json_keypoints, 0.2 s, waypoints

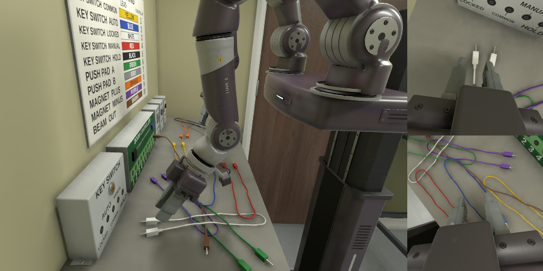R 330 -50 190, 27 50 -82, 87 -50 -2, 31. L 433 242 70, 56 11 -82, 19 -98 0, 29. Base. Camera 358 672 419, -2 -93 -36, -100 1 4
{"right": {"points": [297.3, -110.9, 288.6, 307.5, -37.8, 190.6, 351.7, -63.2, 189.6]}, "left": {"points": [365.9, 229.8, 168.6, 437.5, 218.3, 69.9, 428.2, 266.7, 69.8]}, "base": [0.0, 0.0, 0.000]}

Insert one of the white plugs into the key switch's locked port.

{"right": {"points": [298.3, -110.6, 287.9, 308.5, -37.4, 189.9, 352.7, -62.8, 188.8]}, "left": {"points": [377.9, 222.7, 145.6, 450.0, 217.5, 46.8, 436.6, 265.0, 46.8]}, "base": [0.1, 0.0, 0.000]}
